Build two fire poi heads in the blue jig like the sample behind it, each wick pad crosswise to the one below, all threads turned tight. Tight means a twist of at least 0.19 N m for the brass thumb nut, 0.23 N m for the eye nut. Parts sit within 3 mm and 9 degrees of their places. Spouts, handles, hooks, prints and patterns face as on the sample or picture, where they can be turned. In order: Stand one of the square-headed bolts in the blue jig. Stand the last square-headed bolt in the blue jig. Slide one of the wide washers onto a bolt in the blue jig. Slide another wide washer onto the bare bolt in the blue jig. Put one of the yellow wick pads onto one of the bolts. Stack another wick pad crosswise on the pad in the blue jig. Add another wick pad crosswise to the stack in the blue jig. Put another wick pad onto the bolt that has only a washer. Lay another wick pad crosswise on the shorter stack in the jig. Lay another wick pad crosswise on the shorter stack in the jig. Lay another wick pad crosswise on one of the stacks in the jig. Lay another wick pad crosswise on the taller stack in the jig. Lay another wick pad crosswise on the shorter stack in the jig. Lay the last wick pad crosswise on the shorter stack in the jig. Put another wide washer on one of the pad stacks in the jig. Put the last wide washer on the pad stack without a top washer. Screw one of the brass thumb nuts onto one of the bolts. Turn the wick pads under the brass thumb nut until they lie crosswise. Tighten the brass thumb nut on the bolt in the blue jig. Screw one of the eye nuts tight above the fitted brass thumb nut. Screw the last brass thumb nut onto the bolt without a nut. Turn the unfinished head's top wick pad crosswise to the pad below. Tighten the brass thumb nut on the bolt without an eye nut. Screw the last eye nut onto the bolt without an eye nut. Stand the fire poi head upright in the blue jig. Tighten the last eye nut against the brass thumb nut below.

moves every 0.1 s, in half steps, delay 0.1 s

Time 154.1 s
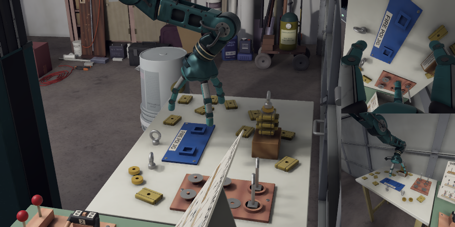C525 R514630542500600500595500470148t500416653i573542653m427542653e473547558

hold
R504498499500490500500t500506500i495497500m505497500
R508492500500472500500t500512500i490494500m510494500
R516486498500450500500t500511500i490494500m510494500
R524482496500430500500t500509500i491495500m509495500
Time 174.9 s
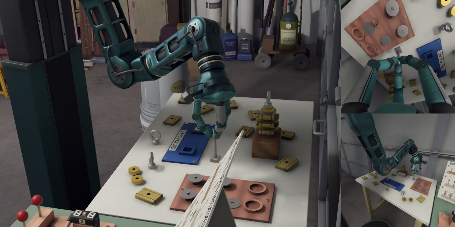C525 R518628503501600499474501597002t500492651i510506652m493504651e463602550

R445512610501494502500
R451518598501494502500
R462524572503494501500
R477528547503494501500
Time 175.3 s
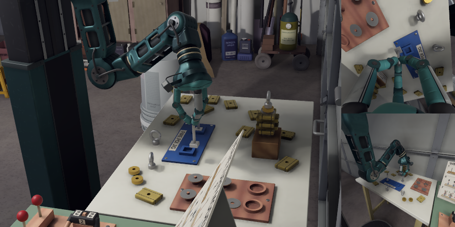C525 R506631528500600499470501595002t500492651i510506652m493504651e444605562

R489520523
hold
hold
hold
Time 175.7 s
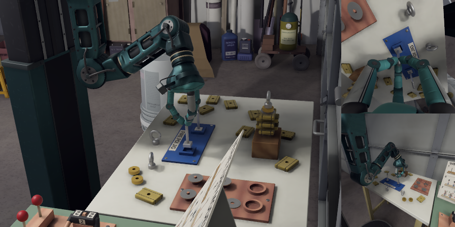C525 R504634532500600499468501595002t500492651i510506652m493504651e440605563

R506502504495500512500
R512506510489500523500
R517510512486500530500
R516512510485500528500
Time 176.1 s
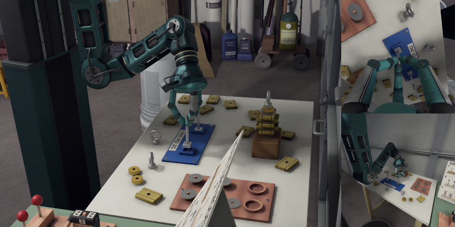C525 R504634533492600496468501595002t500492651i510506652m493504651e445605562

R510510506491500518500
R504508503i482489488m517491489
R500504500
R503502501
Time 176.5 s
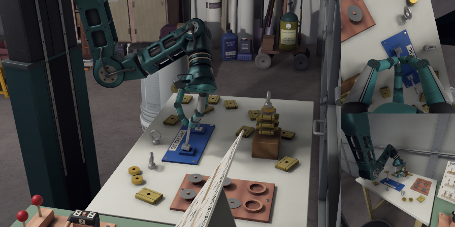C525 R506637535478597489468503595002t500492651i510506652m493504651e452605562

R509502504
R513502507
R510500506
R506500504
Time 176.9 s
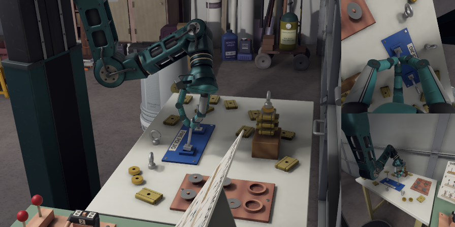C525 R508637535479597489468503595002t500492651i510506652m493504651e453605562

R503502501501500497500
R497506499504500494500
R487506493507500487500
R481504489510500479500
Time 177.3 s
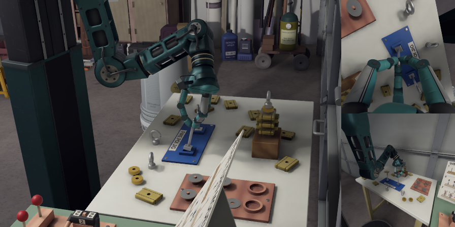C525 R508638536480598490468503595002t500492651i510506652m493504652e452605562

R479502488511500477500
R479502488512500479500
R482500491508500485500
R488500495506500490500
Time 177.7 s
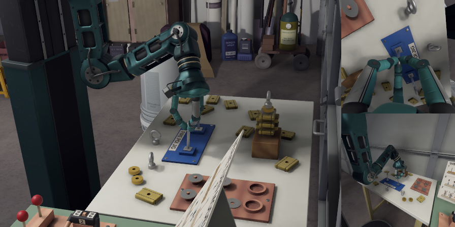C525 R504639533497600499468500595002t500492651i510506652m493504652e440605563

R497500499502500495500i482489487m517492489
Rm517492489
R500500500m517492489
Ri482489488m517492489
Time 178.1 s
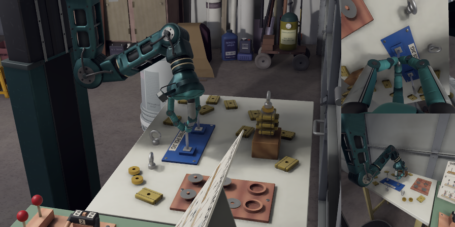C525 R504639533500600500468500595002t500492651i509505651m493504652e438605563

Rm517492489
Rm517492489
Rt500506497i491494495m509496495
Rt500499500i499500500m501500500
Ri501500500m499500500
Rt500499500i501501500m499501500
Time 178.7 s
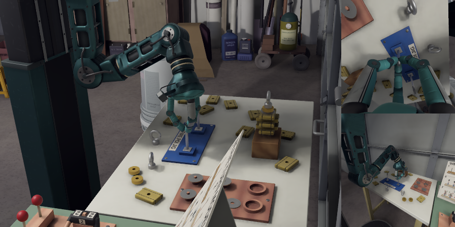C525 R503639533500600500468500595004t500490652i510506652m492505652e438605563

Rt500499499i501501499m498501499
Rt500498499i502501499m498501499
Rt500493500i505503500m493504500
hold
Rt500495501i503502501
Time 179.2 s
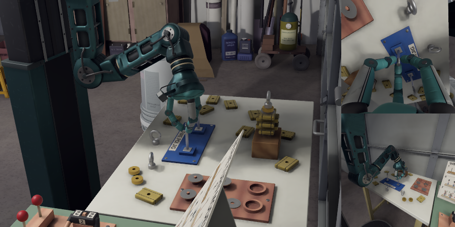C525 R503639533500600500468500595014t500485651i514508652m487507652e438605563

hold
Rt500499501
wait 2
Rt500496501i503502501m497502501
Rt500481505i516509505m483510505
Rt500459505i536521505m463521505
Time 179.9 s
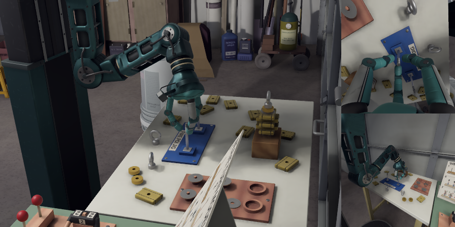C525 R503639533500600500468500595022t500481653i517510653m484509652e438605563

Rt500447500i548528500m452528500
Rt500455495i541524495m459524495
hold
Rt500488496
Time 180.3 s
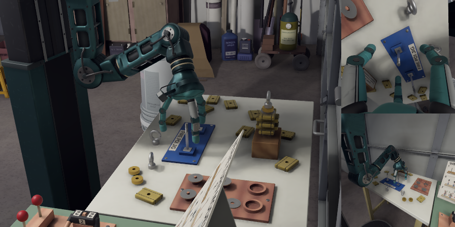C525 R503639533500600500468500595128t500427656i562536656m438536656e438605563

Rt500496499
hold
Rt500501500i499500500m501500500
R502500481500502500500t500514500i495497500m506497500
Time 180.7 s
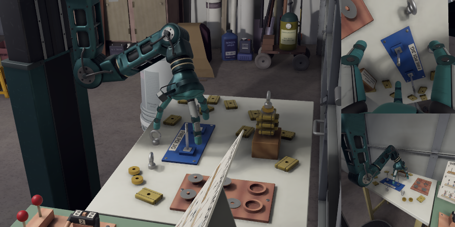C525 R503639533500600500468500595148t500415653i572542653m427542652e438605563

R504502453500504500500t500513500i490494500m510494500
R507506420500504500500t500510500i490494500m510494500
R510508390500504500500t500506500i491495500m510494500
R512512371500502500500t500505500i491495500m510494500
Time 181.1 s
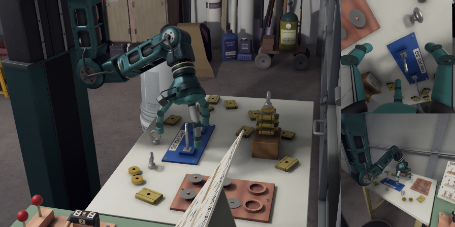C525 R504639524500600500470500595128t500429653i563536653m437536653e442606563

R511516369500498500500t500504500i490494500m510494500
R508520391498496501500t500505500i490495500m510494500
R504522424497496499500t500507500i490494500m510494500
R502518459497496499500t500508500i490494500m510494500
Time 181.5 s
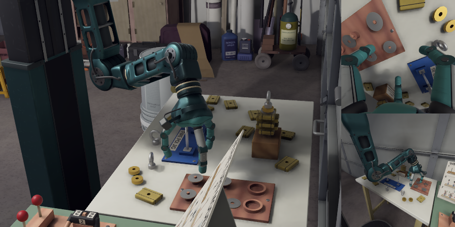C525 R506643498499600501470498595106t500435653i552530653m449530653e452604554

R501508484t500508499i490494499m510494499
Rt500508500i490494496m510494495
Rt500508500i490494491m510494490
Rt500508500i489494487m511494486
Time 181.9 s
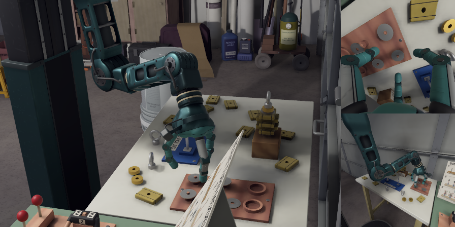C525 R507645493500600500468499595077t500446653i538522650m463521650e454604552

Rt500511496i495497493m504498494
Rt500512492i497498494m503498494
Rt500511489i498499496m502499497
Rt500510488i499500498m500500499
